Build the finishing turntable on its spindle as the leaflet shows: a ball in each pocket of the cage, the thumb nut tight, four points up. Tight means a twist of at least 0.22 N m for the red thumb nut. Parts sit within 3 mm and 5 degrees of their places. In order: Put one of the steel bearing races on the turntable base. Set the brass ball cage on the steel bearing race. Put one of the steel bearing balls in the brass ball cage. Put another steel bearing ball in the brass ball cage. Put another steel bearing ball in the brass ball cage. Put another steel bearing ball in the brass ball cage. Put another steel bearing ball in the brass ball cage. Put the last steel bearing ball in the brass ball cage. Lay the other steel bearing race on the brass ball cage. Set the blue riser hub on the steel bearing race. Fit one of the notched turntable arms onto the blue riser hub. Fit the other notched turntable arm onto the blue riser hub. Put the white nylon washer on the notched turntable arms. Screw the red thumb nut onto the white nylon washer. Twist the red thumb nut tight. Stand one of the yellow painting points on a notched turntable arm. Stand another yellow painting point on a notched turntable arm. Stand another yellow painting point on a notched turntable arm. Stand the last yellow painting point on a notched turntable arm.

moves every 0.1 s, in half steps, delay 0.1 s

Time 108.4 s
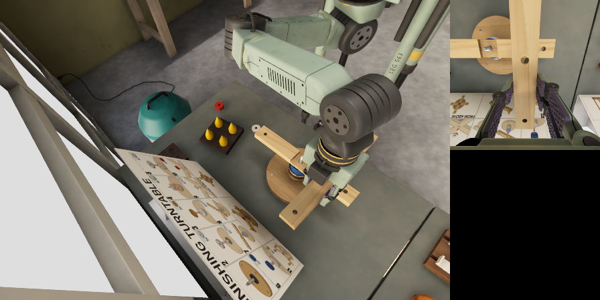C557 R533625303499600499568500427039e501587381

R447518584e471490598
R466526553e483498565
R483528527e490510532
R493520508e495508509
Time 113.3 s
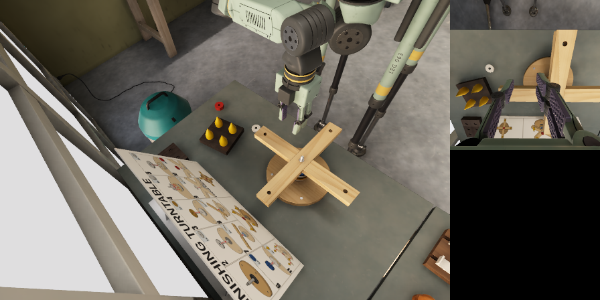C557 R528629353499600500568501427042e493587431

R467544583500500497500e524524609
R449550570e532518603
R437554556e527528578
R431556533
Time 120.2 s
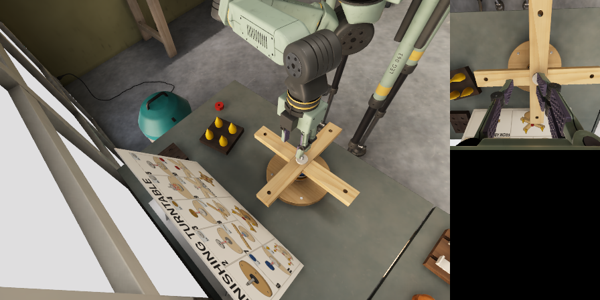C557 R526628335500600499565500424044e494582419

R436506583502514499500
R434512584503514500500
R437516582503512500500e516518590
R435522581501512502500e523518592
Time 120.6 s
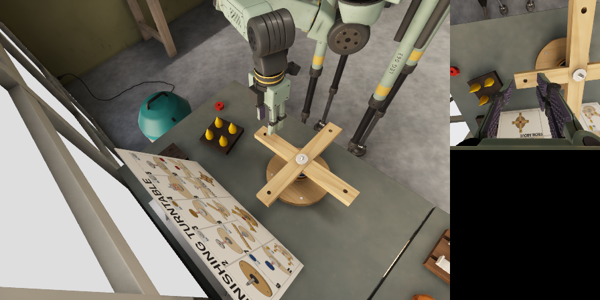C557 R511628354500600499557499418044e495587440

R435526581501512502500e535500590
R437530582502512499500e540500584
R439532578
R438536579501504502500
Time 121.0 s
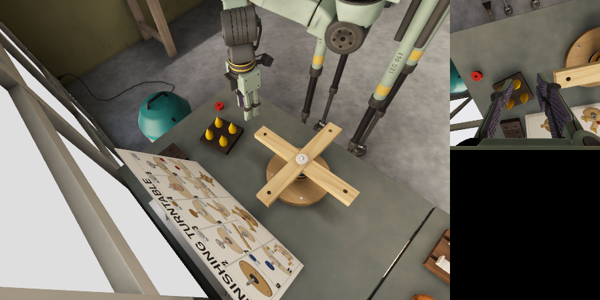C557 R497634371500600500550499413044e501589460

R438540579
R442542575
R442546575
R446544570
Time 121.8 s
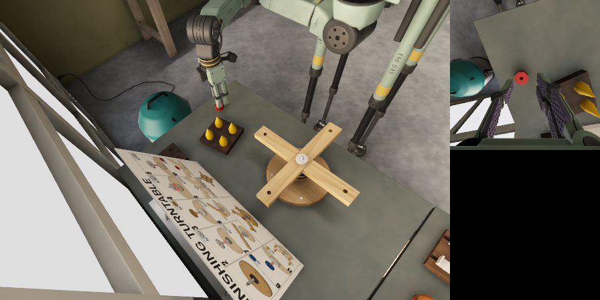C557 R474650401500600500548500412044e513604481

hold
hold
hold
R498514501
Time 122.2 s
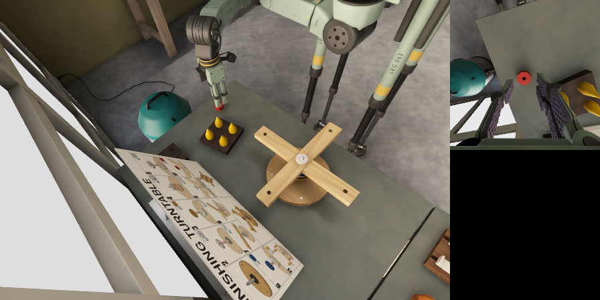C557 R474651401499600500548500412044e513604481

R496528501
R496536501500500497500
R500534500
R500528500
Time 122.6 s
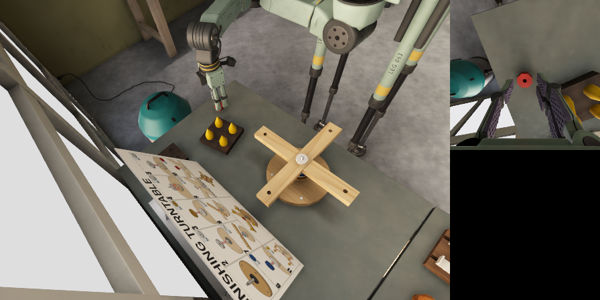C557 R473657402501600500548500412044e512608481

R500520500
R500510500
hold
hold
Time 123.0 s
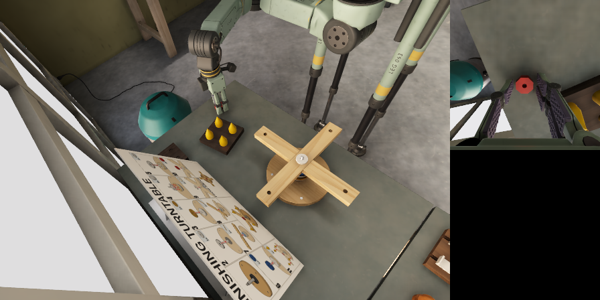C557 R473661401501600500548500412044e512609482

R500500500500500500480
hold
hold
hold
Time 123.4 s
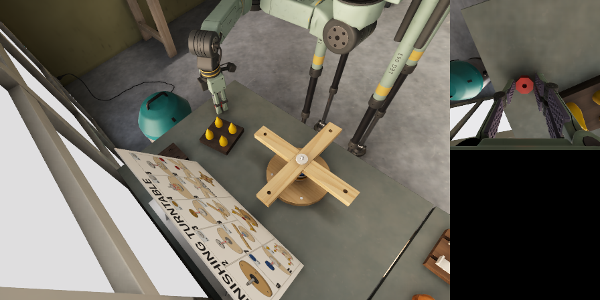C557 R473661401501600500548500412034e512609482

hold
hold
R502488499500498500500
R503468495500496500490
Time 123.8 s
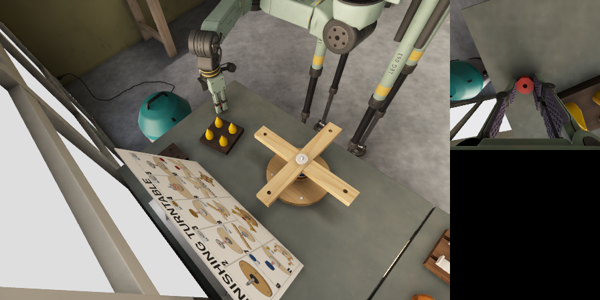C557 R473660401501600500548500412031e512609482

R515448480500490500500
R533434461500482500500
R546432442500476500500
R551442436500472500500e480444462
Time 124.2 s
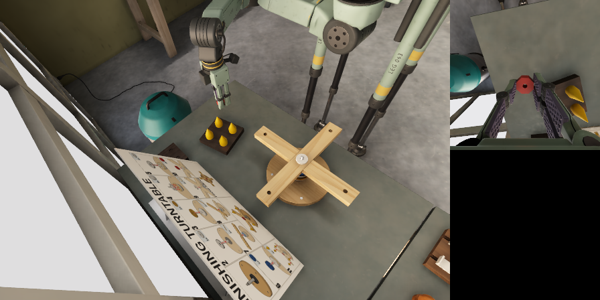C557 R478648395500600500557500418031e511604479

R554450430500468500500e483430457
R559454427500466500500e477444446
R559460424499466498500e471468441
R559462424499466498500
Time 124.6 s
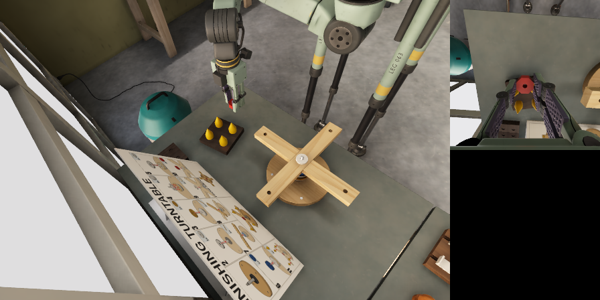C557 R491637380499600501575501434031e506591469

R559468424499464498500
R561470422499464498500
R561476422500464497500
R559480424500466500500
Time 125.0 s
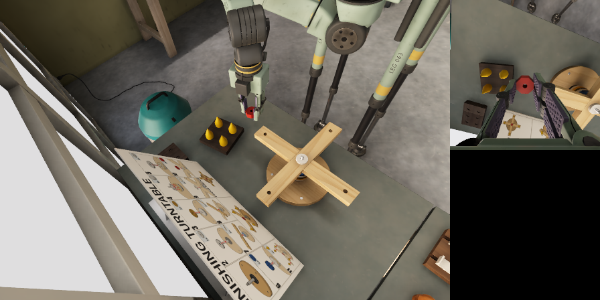C557 R504630363500600500590500457031e499586453

R562482421500466500500e476496406
R564486417499466498500e480496403
R561494420499468498500
R562496421498470501500
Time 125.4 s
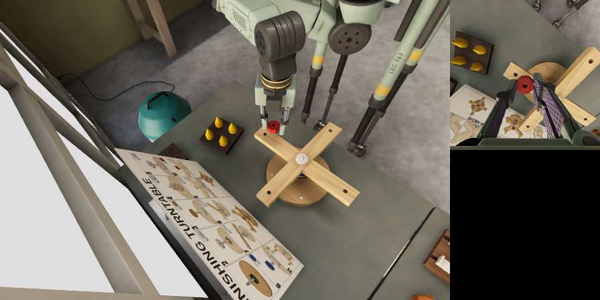C557 R518626345500600501598500482031e494584432

R561502422498474501500
R554510430497480500500
R539518450499486498500
R521522472499492498500
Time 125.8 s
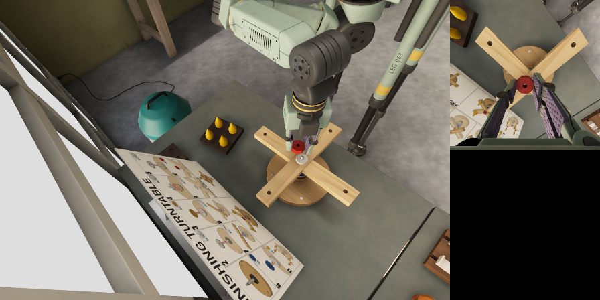C557 R531628329500600501600500500031e494582411

R507518489
R502510499
hold
R500500500
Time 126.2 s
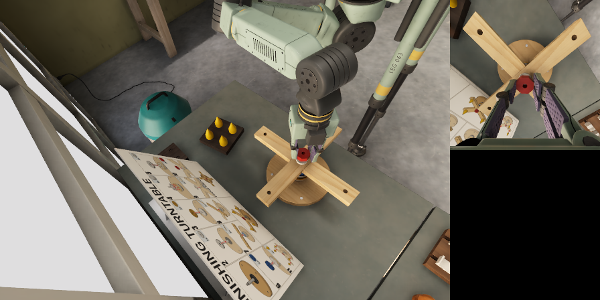C557 R532631327500600500600500502031e494584407

hold
R500502500
R500506500
R500510500498498501500
R500512500
R500508500500500500500
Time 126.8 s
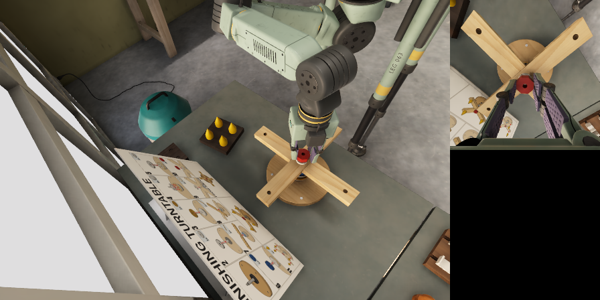C557 R532632327500600500600500503031e494585407

hold
hold
R500502500500546500500
R500502500499592498500
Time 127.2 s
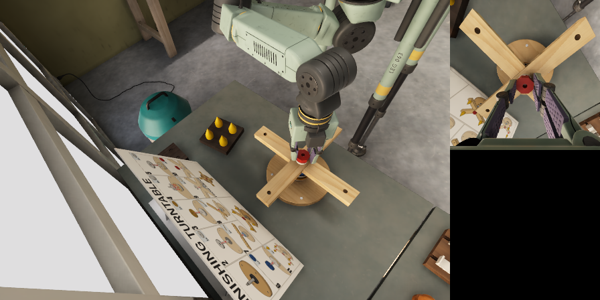C557 R532633327500600500600500503031e494585407

R500502500499610498500e507484505
R500502500500608500500e503494503
R500502500499606498500e500502500
R500502500497608500500e500500503
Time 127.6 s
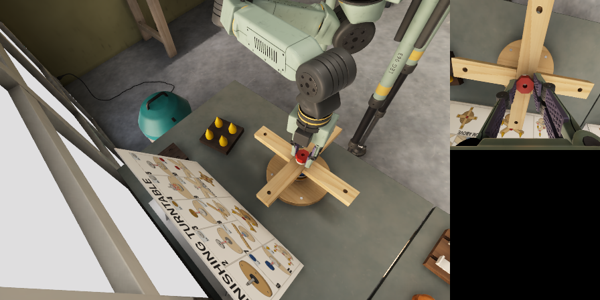C557 R532633327500600500574500433031e495581408

R500502500498608501500e499504498
R500502500499608498500e500500500
R500502500499606498500e498504501
R500502500498610501500e501498502
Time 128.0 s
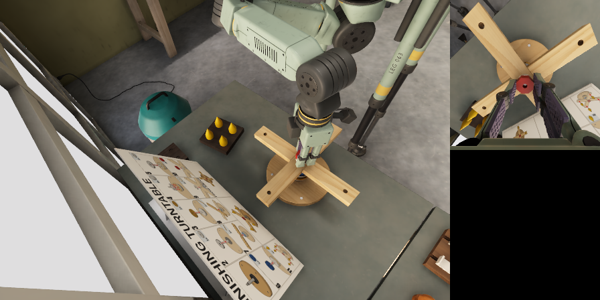C557 R532633327500600500502500400031e495581408

R500502500497608500500e500502503
R500502500497608500500e501498502
R500502500498608501500e498502501
R500502500498606501500e501498502
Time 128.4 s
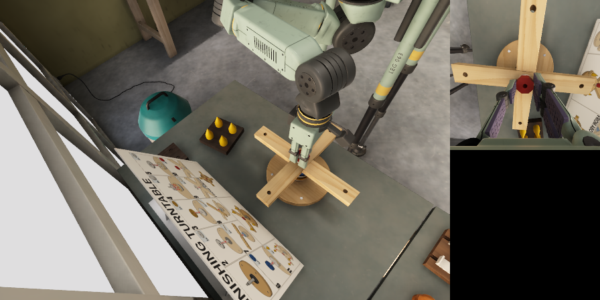C557 R532633327501600500427500432031e495581408

R500502500498608501500e500500503
R500502500498610501500e497508500
R500502500498610501500e497506500
R500502500498610501500e498502501
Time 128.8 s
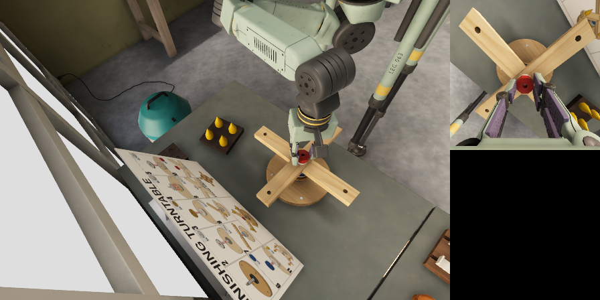C557 R532633327501600500400501506031e495582408

R500502500498610501500e501496502
R500502500500608500500e500500500
R500502500500606500500e500498500
R500502500498608501500e500500500
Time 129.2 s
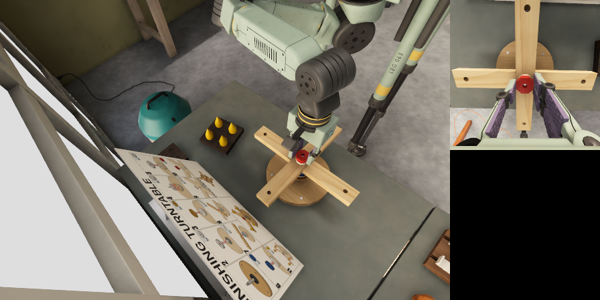C557 R532633327500600500437500578031e495581408

R500502500498608501500e501498502
R500502500499610498500e500502500
R500502500499610498500e502498499
R500502500498602501500
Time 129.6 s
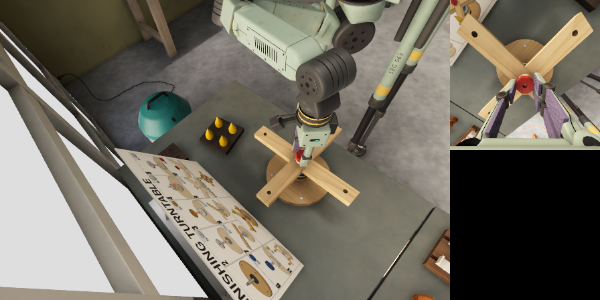C557 R532633327500600500515500599031e495581408

R500502500498568501500
R500502500498532501500
hold
hold
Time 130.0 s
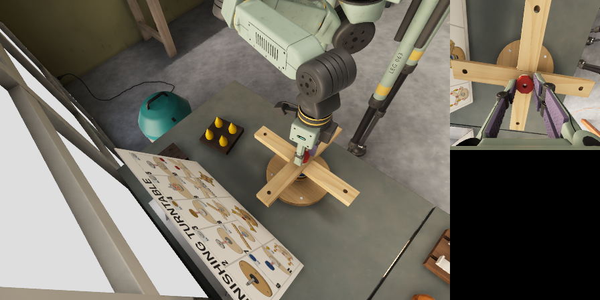C557 R532633327500600500563500578031e497577409

hold
R500502500500500500510
hold
hold
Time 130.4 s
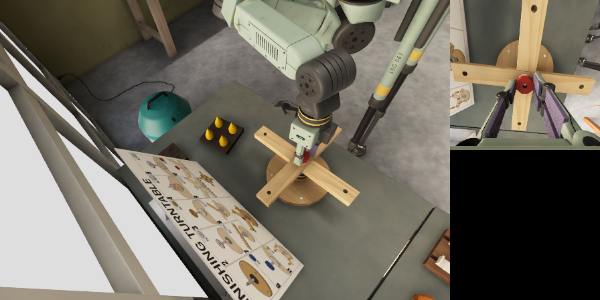C557 R532633327500600500564500576033e497577409

hold
hold
hold
R499500498500474500500e492518496
R500500500500430500500
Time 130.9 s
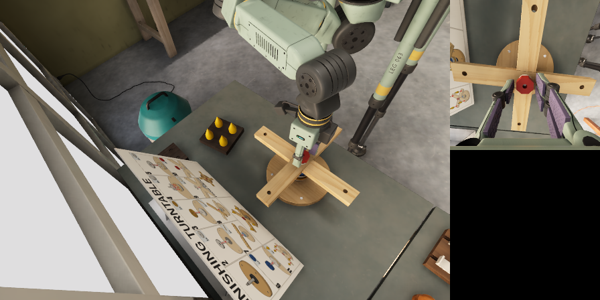C557 R532634327500600500564500577041e497577409

R500500500500402500500
R500500500500392500500
R502500499500394500500e487544487
R502500499500392500500
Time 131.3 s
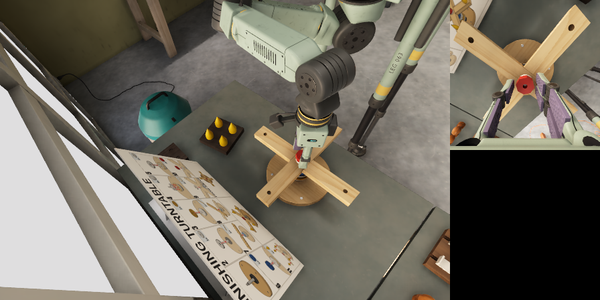C557 R532633327500600500504500600041e494585407

R500500500501394502500e497516493
R500500500501394502500e499504498
R500500500500392500500e501494504
R500502500500392500500e500498503
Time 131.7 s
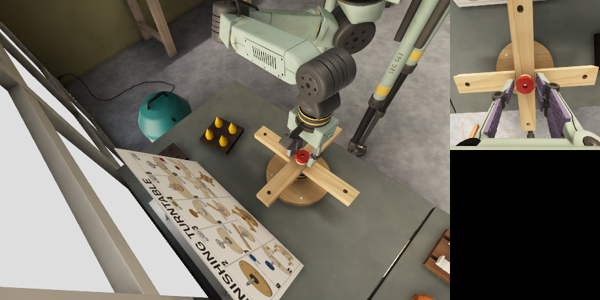C557 R532633327500600499429500570041e492590406

R500500500501394502500e499502498
R500500500501392502500e500500500
R500500500502392499500e501496502
R500500500502394499500e501496502
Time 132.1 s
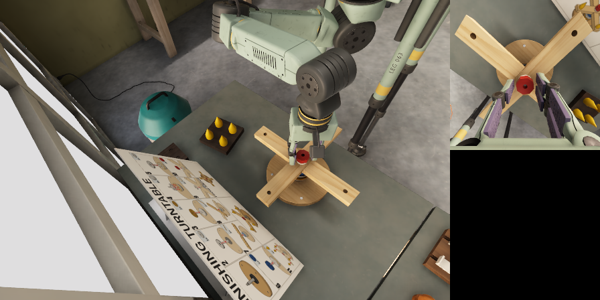C557 R532633327500600499400500496041e492590406

R500500500500392500500
R500500500500394500500e500500500
R500500500500392500500
R500500500500392500500e501496502
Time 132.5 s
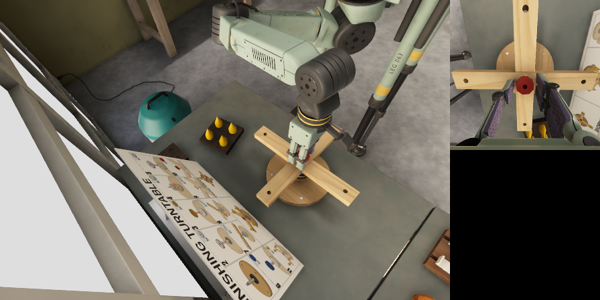C557 R532634327501600500435500424041e492590406

R500502500501394502500e500496503
R498498501501392502500e503488503
R500500500500390500500e500500500
R500500500500392500500e499506498
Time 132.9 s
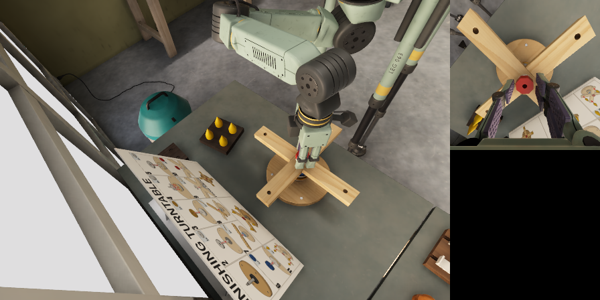C557 R532633327500600500512500401041e493589406

R500500500500392500500e502498499
R500500500501390502500
R500500500501390502500e500498500
R500502500502392499500
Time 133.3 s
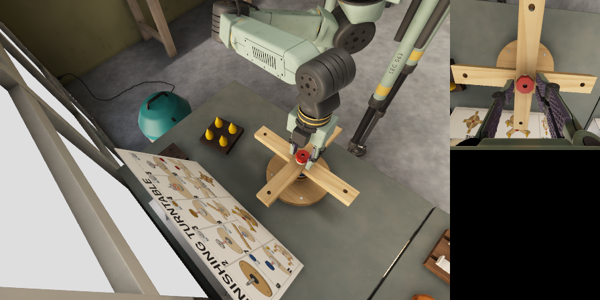C557 R533633327500600500587500451041e492590405

R500500500500410500500e498514494
R500500500500438500500
R500498500501468502500
hold
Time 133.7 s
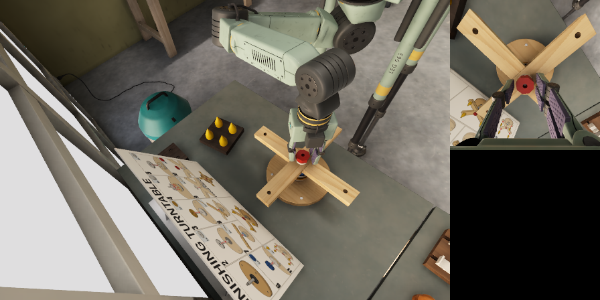C557 R532633327500600500600500507041e492593404

hold
R500502500500500500483
hold
R500500500
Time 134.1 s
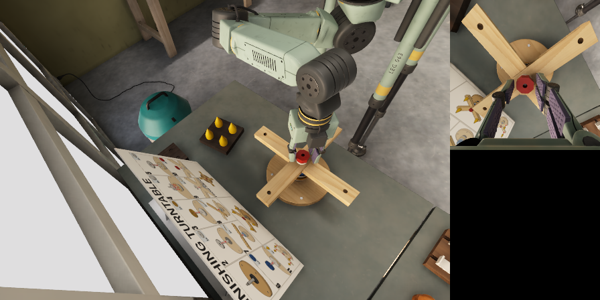C557 R532633327500600500600500510040e492593404

hold
hold
hold
R500500500500508500500
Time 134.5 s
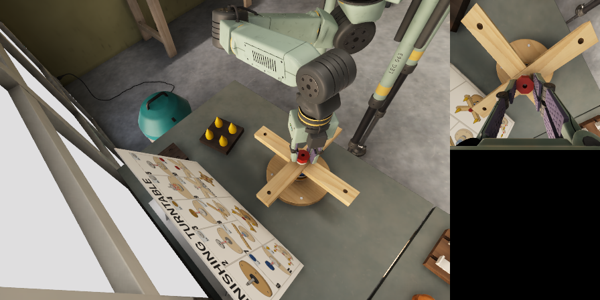C557 R532634327500600500600500510031e492593404

R500500500500546500490
R500500500499588498500
R500500500499606498500
R500500500500606500500
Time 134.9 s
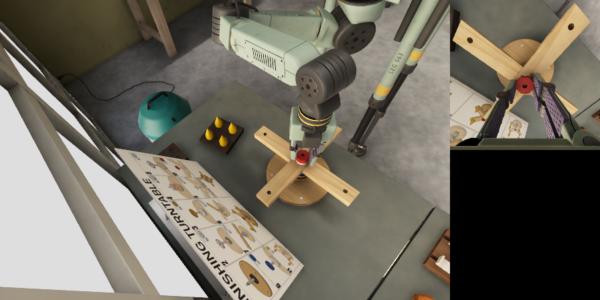C557 R532634327500600500597500475031e492590405

R500500500500608500500
R500500500498608501500
R500500500498610501500e505484506
R500500500497606500500e501498502
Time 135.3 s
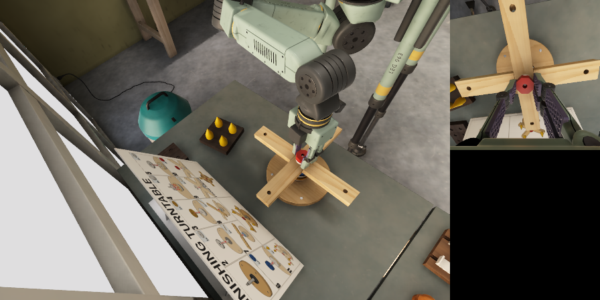C557 R532634327500600500547500412031e495582408

R500500500497610500500e498504501
R500500500498608501500e501496502
R502500499497606500500e498504501
R502500499497608500500e500500503
